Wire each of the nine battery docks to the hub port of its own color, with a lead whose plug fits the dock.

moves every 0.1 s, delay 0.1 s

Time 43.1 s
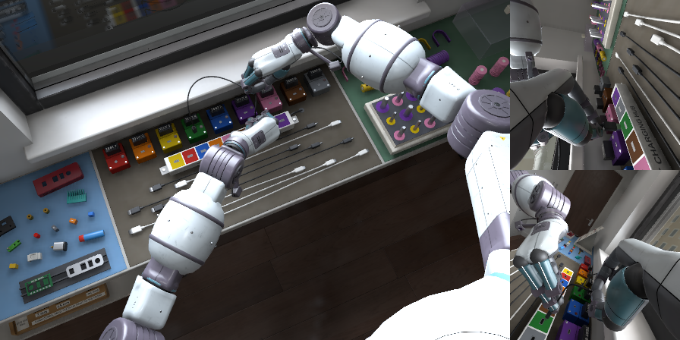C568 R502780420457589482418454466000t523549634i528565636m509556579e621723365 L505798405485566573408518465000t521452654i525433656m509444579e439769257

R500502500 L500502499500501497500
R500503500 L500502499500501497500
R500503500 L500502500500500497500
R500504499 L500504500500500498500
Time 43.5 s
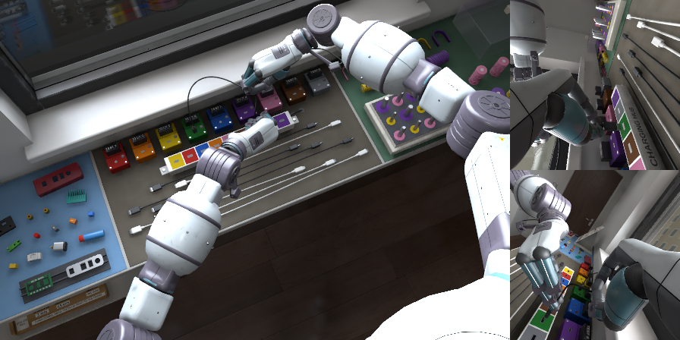C568 R503781420457589482418453466000t523549634i528565636m509556579e621724364 L505798404488567574409522465000t521452654i525433656m509444579e438769257

R500505499 L500505500
R500506500 L499506500
R500506500 L499507499
R500505500 L499508499
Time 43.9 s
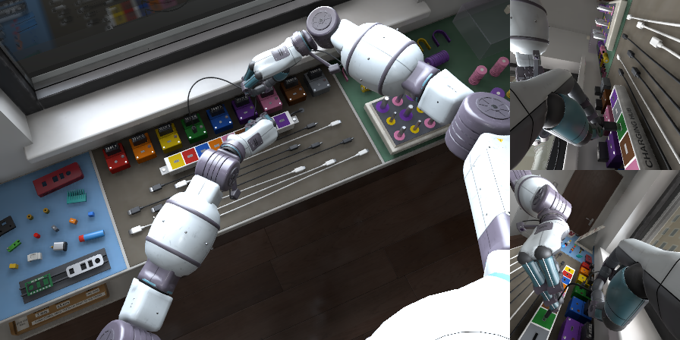C568 R502783420457589482418453466000t523549634i528565636m509556579e620725364 L505800405489567574409524465000t521452654i525433656m509444579e437769256

R500503501 L499510499
L498513499
L498515499
L498515499
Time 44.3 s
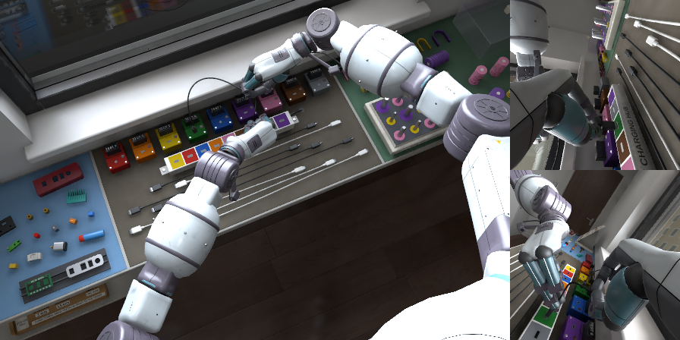C568 R503784420457589482418453466000t523549634i528565636m509556579e620726364 L505802404489566574409524465000t518451653i524432656m509444579e437769256

L497516499
L497513499
hold
hold
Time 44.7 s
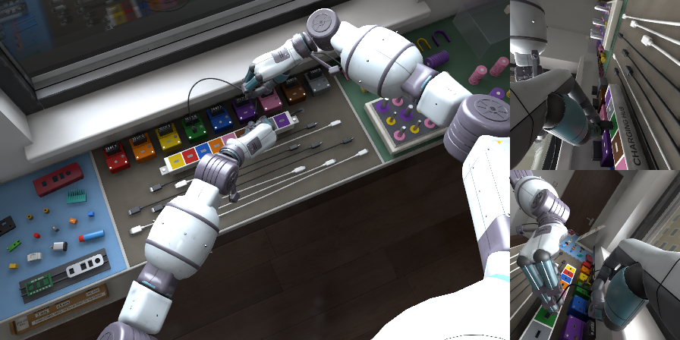C568 R503784420457589482418453466000t523549634i528565636m509556579e620726364 L505804404490566575409525466000t517449652i524430656m509444579e437769255

hold
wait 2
R498499503
hold
R498499503
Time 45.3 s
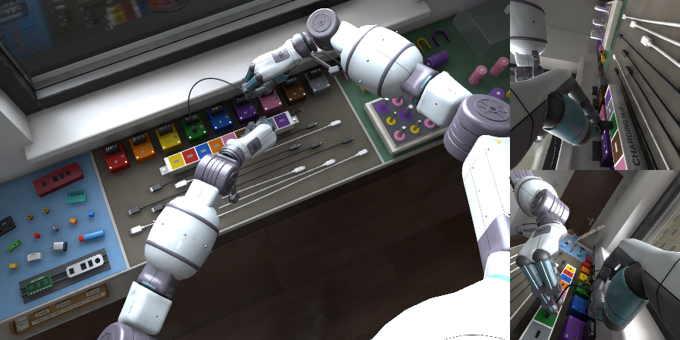C568 R503784420457589482418453466000t523549634i528565636m509556579e620726364 L505804404490566575409525466000t517449652i524429656m509444579e437769255

hold
hold
L498505501
Rt502506499i500494499m500500502 L500500500t505497499i502512497m500500501
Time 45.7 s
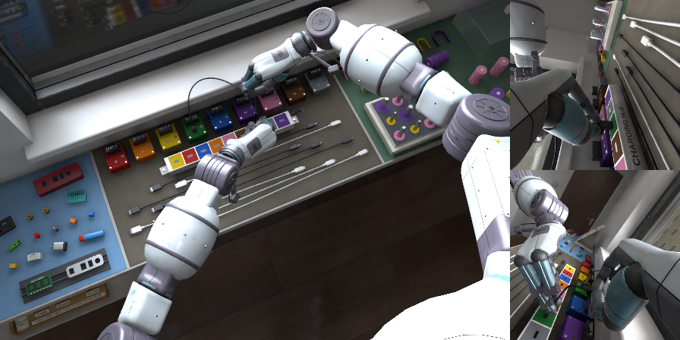C568 R502784420457589482418453466000t523549634i528565636m509556579e619726364 L505804404490566575409525466000t517449652i524429656m509444579e437769255

Rt500487512i496514512m500499507 L500499500t504504500i500503498m500501507
Rt501469517i494533517m500499511 Lt504510501i499491500m500502510
Rt498463516i494540515m500499507 L499500500t503510501i499491499m500500507
Rt500473508m500500507 L499498498t502510501i499489498m500500507
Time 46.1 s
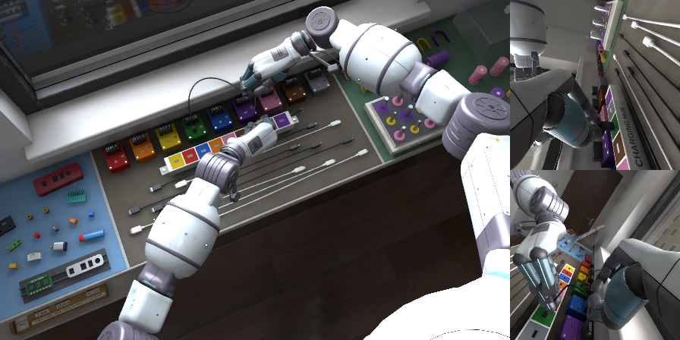C568 R502784421457589482418453466008t524538645i524578648m509555585e619725364 L505803404489567574409524465000t520454653i524430656m509446585e437769255

R500500500501500497500m500500505 L501492491t501505500i500496499m500501504
R500498500503500494500t499495500i500503500 L503486482t500501500m500500503
R500495499504500491500t498498500 L506480472499499501500i500501500m500500502
R500496498504500490500 L508475464499498502500
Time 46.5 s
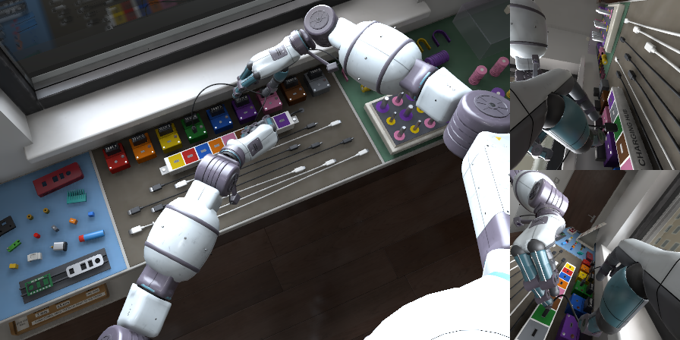C568 R502783421461591484417458465048t523511653i521605655m509554593e620723365 L506800400489567574409524465008t522462653i524421655m509446592e436770252

R499495499504500490500 L511474458500498503500e507515469
R500496499503500490500 L511475455500497504500
R500496500504500491500e498480507 L506476452500496504500
R500497500504500491500e497480507 L497477452499495504500
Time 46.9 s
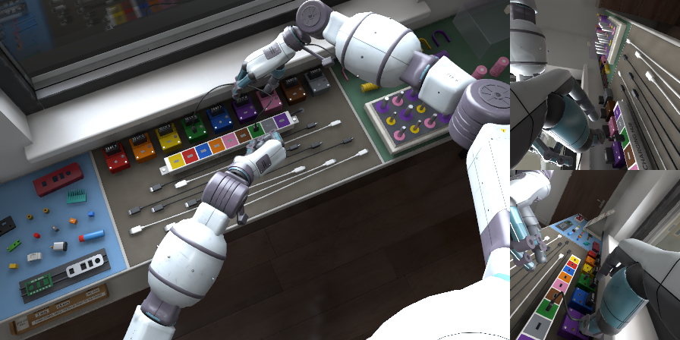C568 R503781421475596489411472463050t521510653i521606654m509554593e620716367 L509788383484566573410520462007t522462654i524422655m509446593e438775240

R499496500504500490500 L484481454499495503500
R499495499504500490500 L473487456500495502500
R499492499503500491500 L463493460500495501500
R500488500503500492500 L458496464500495500500
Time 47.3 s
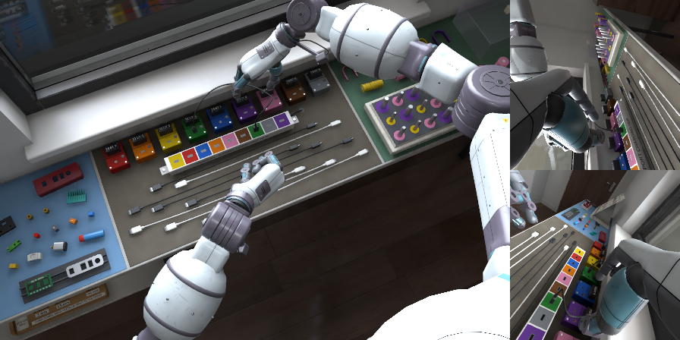C568 R503779421488599495408487462050t521510653i521606654m509554593e618708370 L503779363476566572412516456007t522462654i524422655m509446593e434775223

R501482500 L456496467500495500500
R502476501 L456497467499495500500
R504474502 L456497467499495500500e477473453
R504472501e505484503 L456497467500495500500e480470452
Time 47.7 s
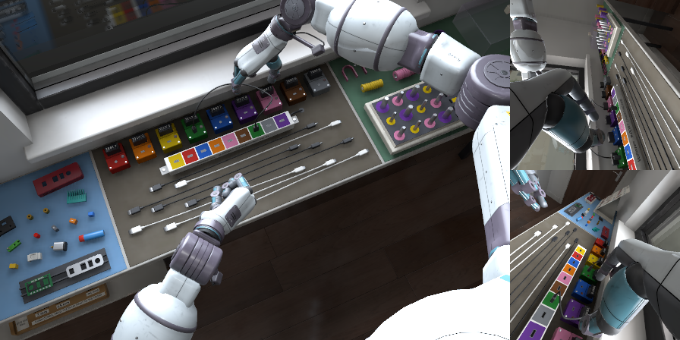C568 R504771421495600498408495462050t521510653i521606654m509554593e618702371 L485777348472566570415516450007t522462654i524422655m509446593e422766203

R504468500e506482502 L456497467500495501500e480465452
R505461499e508480502 L459496469500495501500e481461456
R506456496e510479501 L467498475500496500500
R508455495e512479501 L477500482500497500500
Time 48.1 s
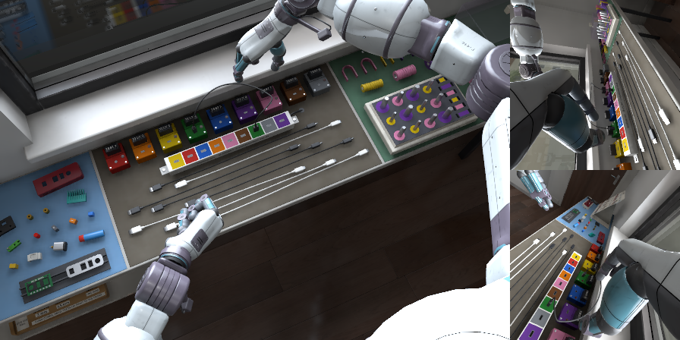C568 R506757421495600498408495462050t521510653i521606654m509554593e622695372 L466775334467566567419516444007t522462654i524422655m509446593e413750183

R507461496e510482500 L488500491
R506473497 L496500498
R503486499
hold
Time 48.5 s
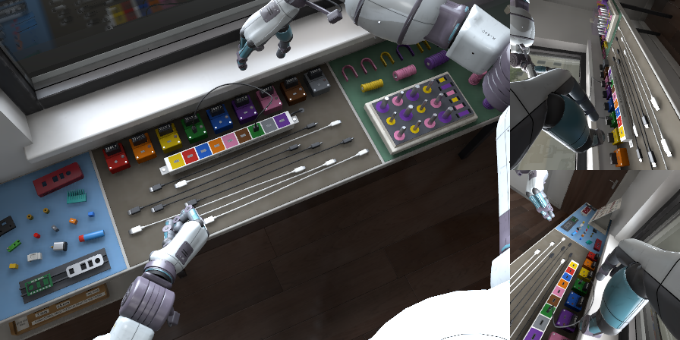C568 R509740419495600498408495462050t521510653i521606654m509554593e626687372 L460775329465566567420516442007t522462654i524422655m509446593e411743176

hold
hold
hold
hold
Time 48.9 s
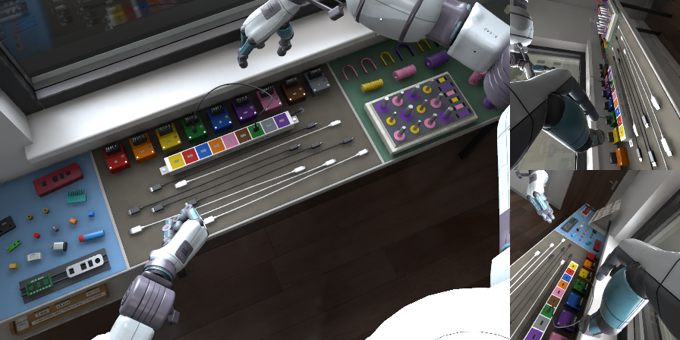C568 R509739419495600498408495462050t521510653i521606654m509554593e627687372 L460775329465566567420516442007t522462654i524422655m509446593e411744176

hold
R501502498
hold
hold
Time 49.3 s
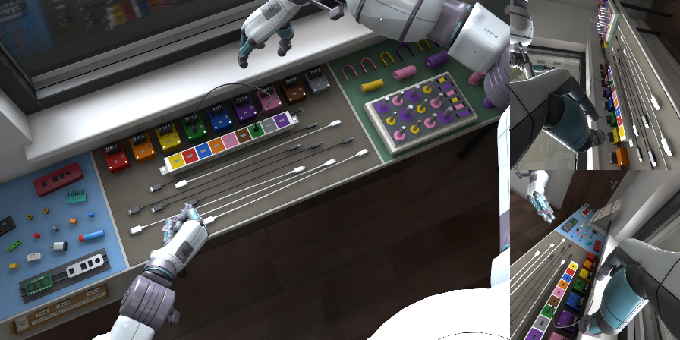C568 R509740419495600498408495462050t521510653i521606654m509554593e627687372 L460775329465566567420516442007t522462654i524422655m509446593e411744176

hold
R502502488500503500500t500504497i500496496 Lt500503500i500497500
R505504475500508500500t501508490i501493490 Lt500504500i499496500
R509506461499512500500t502511483i502491486e538495490
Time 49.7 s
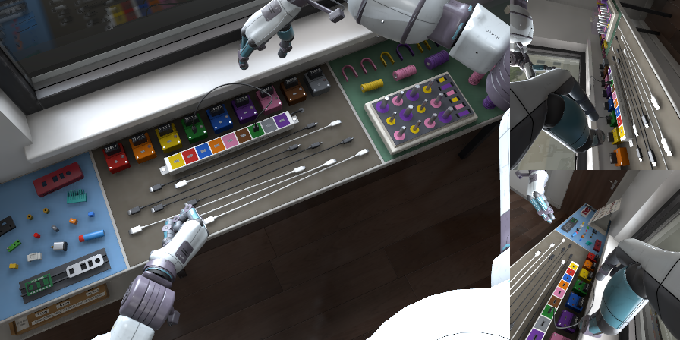C568 R509740417495600498407495463048t521511653i521604654m509554593e629687371 L460775329465566567420516442008t521462654i524422655m509446593e411744176

R511506452499515500500t503509483i503491485e542492488
R511507447499517500500t502508489i503491490e542491486
R510508446499517500500t501508496i502491496e538491485
R510509447498517500500t500510499i501490499e533491486
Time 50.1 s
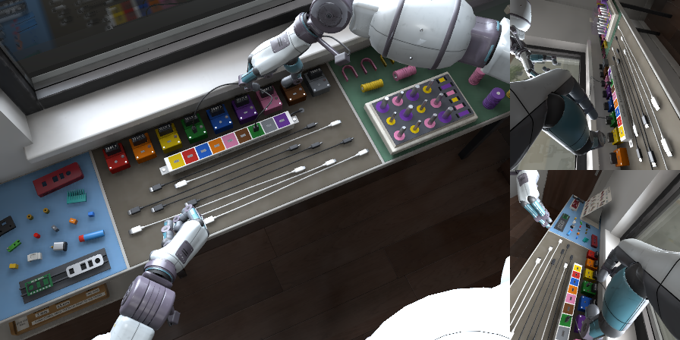C568 R514743398496600498401496484028t524524634i525591636m509554593e646684367 L460775329465566567420516442013t521466654i523418655m509446593e411744176

R509511449498517500500i501489500e527493487
R507516453498518500500i501495500e520498490
R504516459499519500500t500505500i501495500e513501493
R501524465498519500500t500507500e505510497
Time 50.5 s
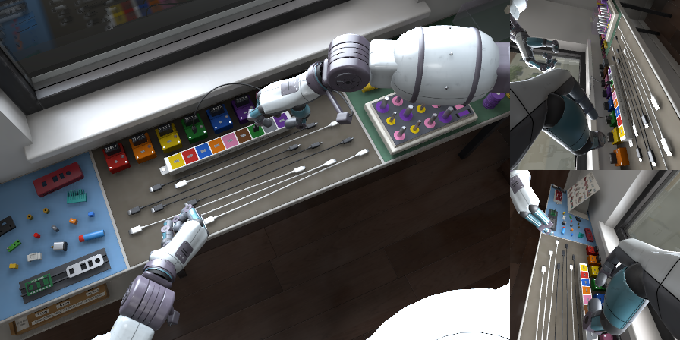C568 R517748377496600498401496510013t524534633i526580635m509554593e657681361 L460775329465566567420516442013t521466654i523418655m509446593e411743176

R498528473498519500500t500497499i500497499m500500499e499516500
R494532481499519500500t500497500i500499500m499500500
R492536486499519499500t500499500i500499500
R490538491499519500500t500503500
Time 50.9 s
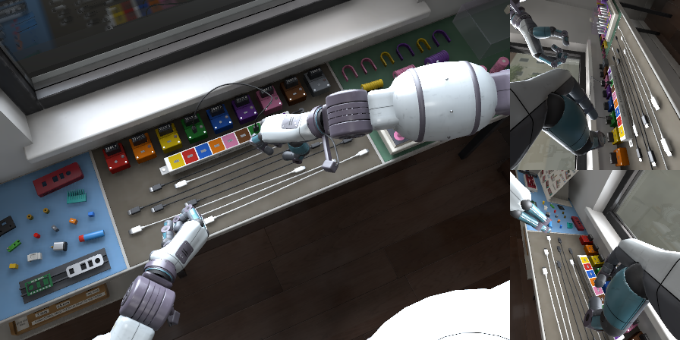C568 R517760364495600498407497538010t524535633i526577635m509554593e657687361 L460775329465566567420516442013t521466654i523418655m509446593e411744176

R488540494499519500500t500505500
R487542496499519499500t500502499i500498499m501500500e475535505
R487542497500519499500t500505498i501495498m501500497e473535504
R487542497500519499500t500502500i500500501m501500500e473536502
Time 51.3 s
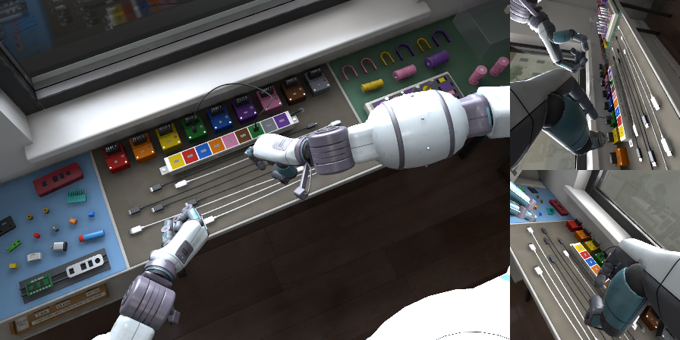C568 R512777361495600497421498562006t524538633i527576635m508554593e649702363 L460775329465566566420516442013t521466654i523418655m509446593e411744177

R488543496500519499500t500502500i500499500m499500500e472538500
R488543496500519499500t499500501i499503501m500500502e471538498
R488543496500519499500t500500501e471538495
R489543497500516499500e473536493
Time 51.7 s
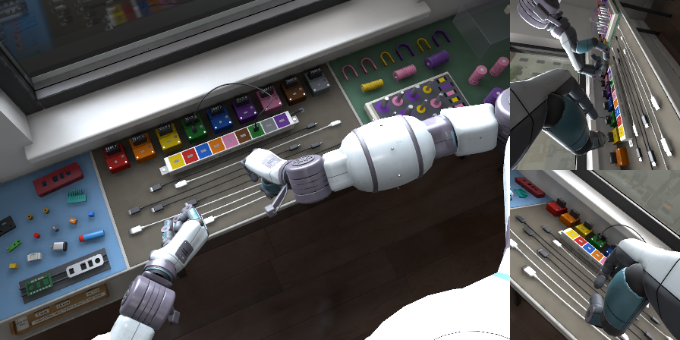C568 R507794359495600497441500581003t524541633i527574635m508554592e637717363 L460775329465566566420516442013t521466654i523418655m509446593e411744177

R492544497500513499500e477533492
R496539498500508499500e485525493
R498528500e492516494
R500514501501501500500e497507497
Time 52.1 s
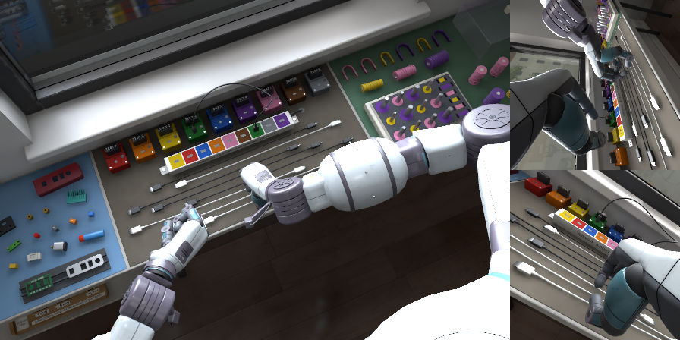C568 R503812358495600497458501591004t524541633i526576635m509554593e628731360 L460775329465566566420516442013t521466654i523418655m509446593e411744177

hold
hold
hold
hold
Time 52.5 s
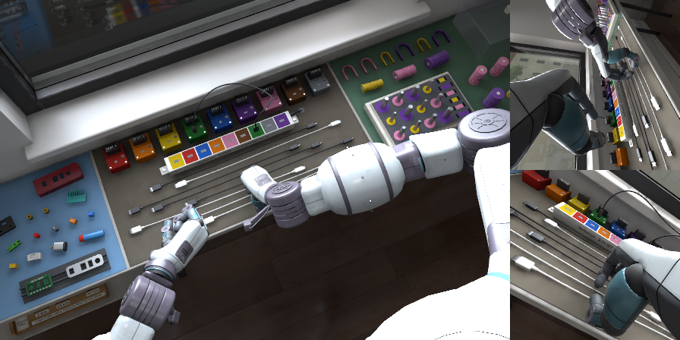C568 R503815358495600498459500591004t524541633i526576635m509554593e627733359 L460775329465566567420516442013t521466654i523418655m509446593e411744177

hold
R501506498
R502512496
R503512495
R502507496
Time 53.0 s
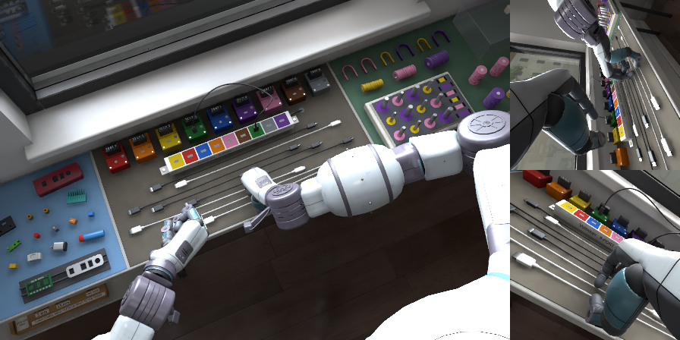C568 R503818357495600498459500591004t524541633i526576635m509554593e627734358 L460775329465566567420516442013t521466654i523418655m509446593e411744176

R502505495
R502505495
R502505496
hold
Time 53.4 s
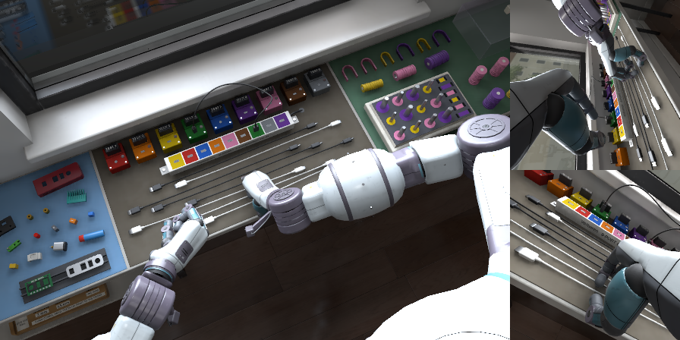C568 R504820356495600498459499591005t524541633i526578635m509554593e628735357 L460775329465566567420516442013t521466654i523418655m509446593e411744177

Ri501496500
hold
Ri501495500
R500503499
R500501500i500495500
R499500501i500495500
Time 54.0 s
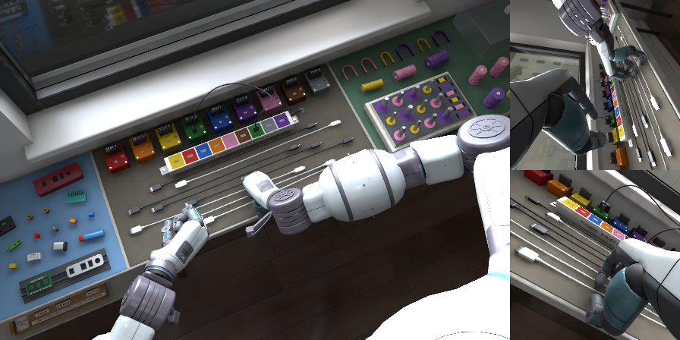C568 R504820356495600499459499591005t524541634i526578636m509554593e628736357 L460775329465566566420516442013t521466654i523418655m509446593e411744176

R499498502i500495499
R499497503
R498496504i500499499
R498496504i500503500
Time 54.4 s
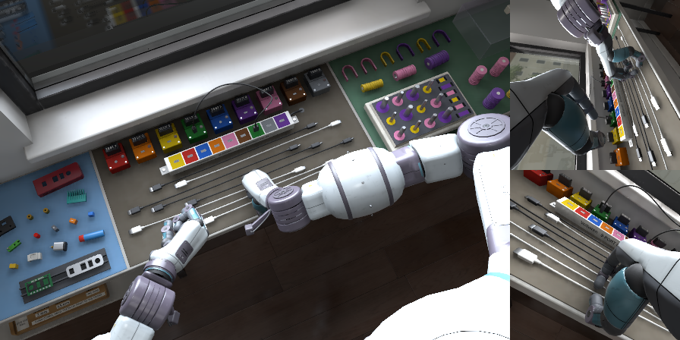C568 R504819357495600498459500591002t524541634i527573635m509554593e628735358 L460775329465566567420516442013t521466654i523418655m509446593e411744176

R498497503
R499498502e498496503
hold
hold
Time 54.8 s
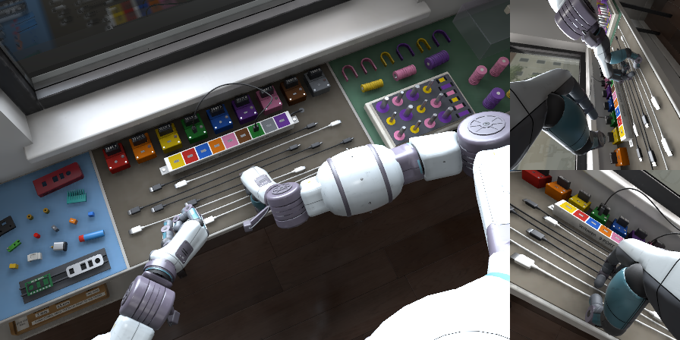C568 R503817358495600498459500591004t524541634i527576635m509554593e627734359 L460775329465566567420516442013t521466654i523418655m509446593e411744177

hold
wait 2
R501505497
R503509494500501500500
R503509493
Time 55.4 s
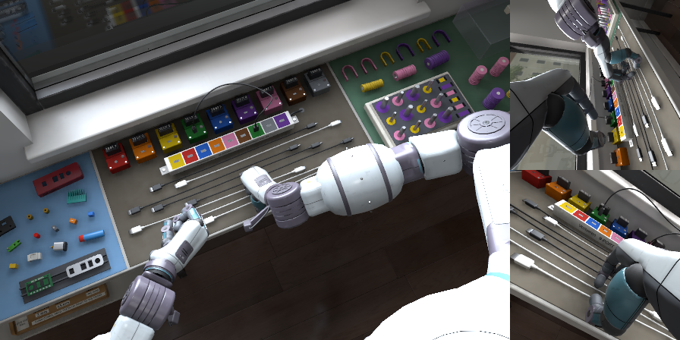C568 R503818358495600498459500591004t524541634i527576635m509554593e627734359 L460775329465566567420516442013t521466654i523418655m509446593e411744177

R503507494
hold
Ri500498500
hold
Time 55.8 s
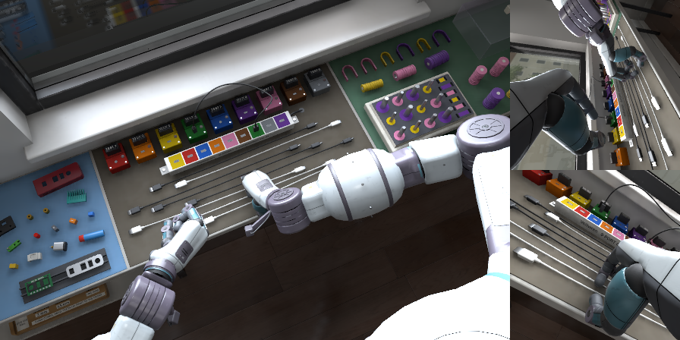C568 R504820356495600499459499591005t524541634i527578635m509554593e628736357 L460775329465566567420516442013t521466654i523418655m509446593e411744177

Ri500497500
Rt500502500i500499500
R502505497t500505500
R502505496i500499500
Ri500500501
R502505497t500503500
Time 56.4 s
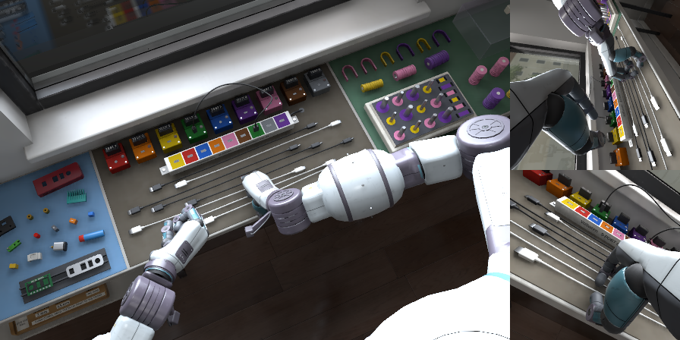C568 R504820356495600499459499591002t524544634i526580635m509554593e628736357 L460775329465566567420516442013t521466654i523418655m509446593e411744176

R502505497i500499500
R502505497t500502500i500499500
R502505497t500503500i500499500
Ri500500501
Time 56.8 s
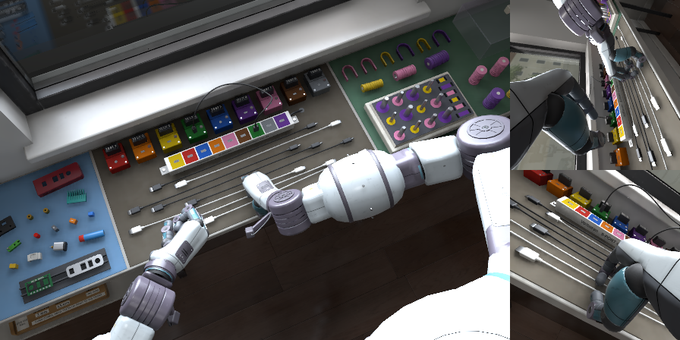C568 R504820356494600499459499591000t525547634i526582635m509554593e628736357 L460775329465566567420516442013t521466654i523418655m509446593e411744176

hold
R502504498t500503499i500500501
Rt499495500i500494500
R501503500t500490500i501492500
R500502501i501490500
R500501502t500495500i501491500
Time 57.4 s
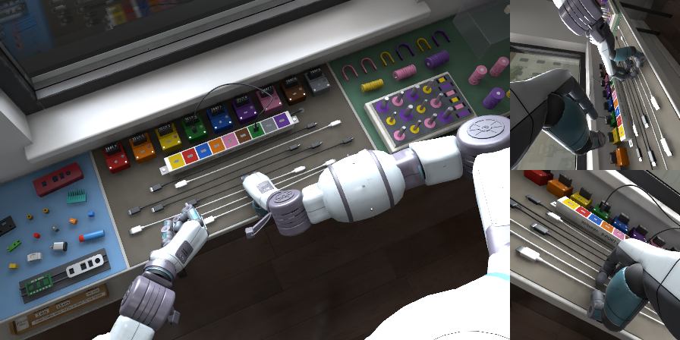C568 R504820356495600499459499591002t524546633i526581636m509554593e628736357 L460775329465566567420516442013t521466654i523418655m509446593e411744176

R500499502i501492499
R500498502
R499497503
R498496504i500502500e498494503
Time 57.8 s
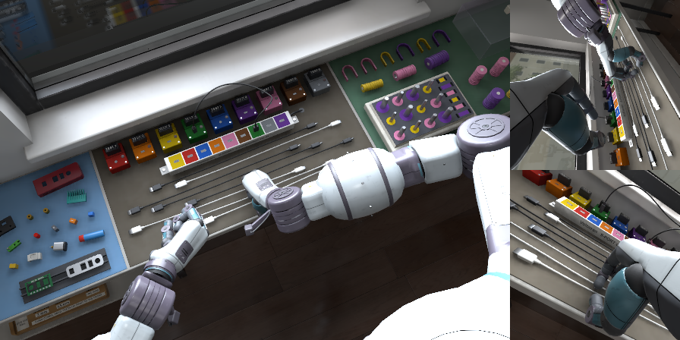C568 R504819357495600498459500591002t524540633i527572635m509554593e628736358 L460775329465566567420516442013t521466654i523418655m509446593e411744177

R498497504i500504500
R499498502i499504500
hold
hold
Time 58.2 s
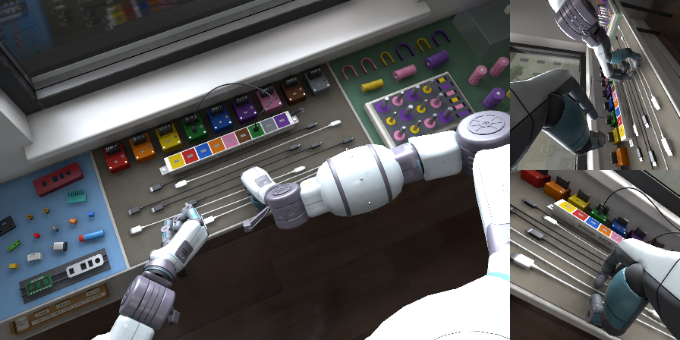C568 R503818358495600498459500591004t524541633i527575635m509554593e627734358 L460775329465566567420516442013t521466654i523418655m509446593e411744177

hold
R501505499
R501509498
R502509496
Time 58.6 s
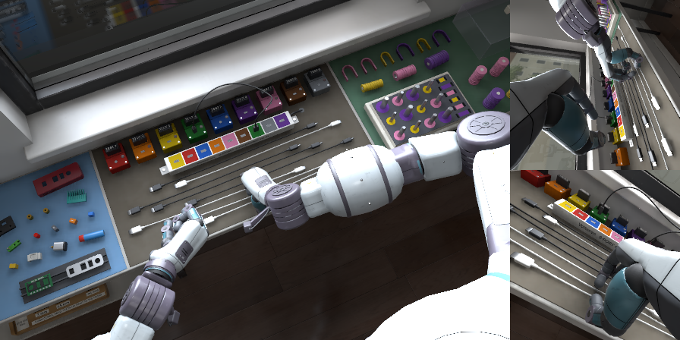C568 R503819358495600498459500591004t524541633i526576635m509554593e627734358 L460775329465566567420516442013t521466654i523418655m509446593e411744177

R502507495
R502506495
hold
Ri500498501
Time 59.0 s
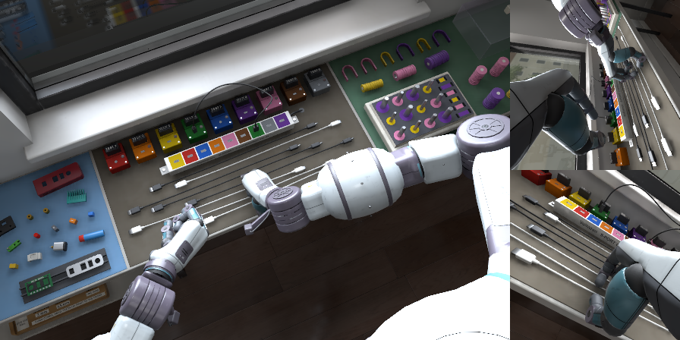C568 R504820357495600499460499591005t524541633i526578635m509554593e627735357 L460775329465566567420516442013t521466654i523418655m509446593e411744177

Ri500497501
R501504497
R500503498i500496501
R500502500
R499500501
R499499502i500497501
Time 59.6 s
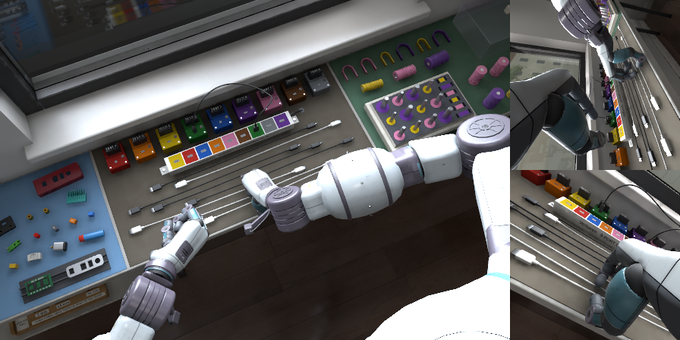C568 R504819357495600498460499591005t524540633i526577635m509554593e627735358 L460775329465566566420516442013t521466654i523418655m509446593e411744176

R498497503
R498496504
R498496503i500501500
R499497503i500502499e498495503
